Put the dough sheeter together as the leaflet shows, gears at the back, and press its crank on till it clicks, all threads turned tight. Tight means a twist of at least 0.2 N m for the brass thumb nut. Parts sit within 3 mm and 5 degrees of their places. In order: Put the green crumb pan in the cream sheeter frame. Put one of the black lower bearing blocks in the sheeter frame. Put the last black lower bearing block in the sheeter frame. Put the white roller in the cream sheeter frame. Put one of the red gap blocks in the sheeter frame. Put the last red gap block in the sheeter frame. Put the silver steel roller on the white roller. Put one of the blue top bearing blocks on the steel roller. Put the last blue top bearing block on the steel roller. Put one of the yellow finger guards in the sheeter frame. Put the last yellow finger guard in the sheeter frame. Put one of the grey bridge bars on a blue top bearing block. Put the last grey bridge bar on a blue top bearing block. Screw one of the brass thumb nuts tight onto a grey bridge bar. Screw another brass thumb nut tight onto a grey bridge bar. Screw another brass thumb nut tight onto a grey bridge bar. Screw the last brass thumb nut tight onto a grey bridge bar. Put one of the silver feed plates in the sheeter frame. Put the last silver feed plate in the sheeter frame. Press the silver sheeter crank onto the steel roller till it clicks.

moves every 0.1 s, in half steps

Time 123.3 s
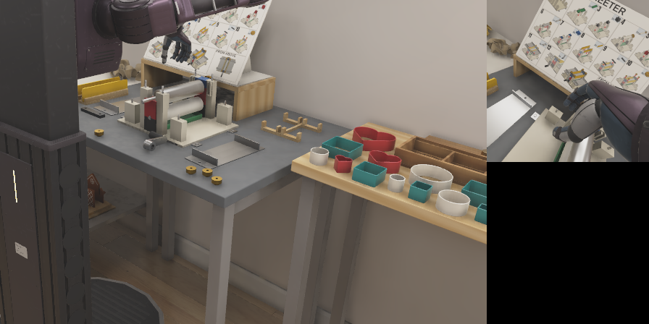C524 R451602670477596515551499586040t513513604i518565605m504565605r489565602l477567592e507539615

B445532533
B444531534
B445531533
B448530532
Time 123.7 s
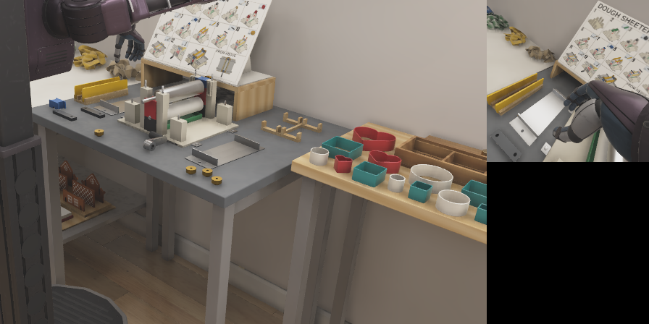C524 R417602661476596513542499591040t513513604i518565605m504565605r489565602l477567592e479539612

B452527530
B459523525
B466520521
B476515515
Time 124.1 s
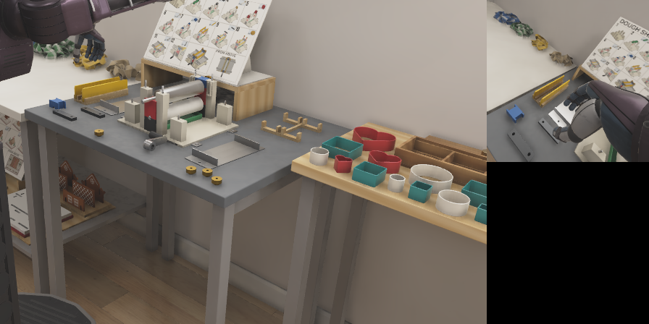C524 R392602652475596511535499594040t513513604i518565605m504565605r489565602l477567592e458539608

B485509509
hold
hold
hold
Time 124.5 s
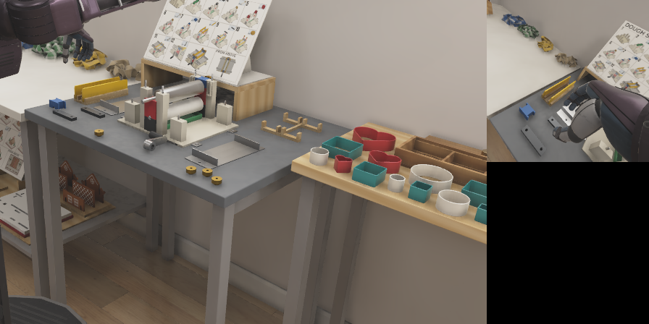C524 R387602650475596510534499594040t513513604i518565605m504565605r489565602l477567592e453539607

hold
R494498498
hold
hold
